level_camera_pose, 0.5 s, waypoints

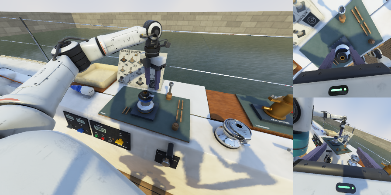R 355 221 -90, -47 7 88, 86 -21 47, 128. L 32 305 468, 4 100 4, 66 1 -75, 60. Base. Head 33 40. Camera 496, 0 65 76, 100 0 0
R589555227453507588586479547128 L508576367504600504566501425060 B500500500 E500500

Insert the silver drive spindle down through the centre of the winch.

L540576389518594530586500449046 E499500
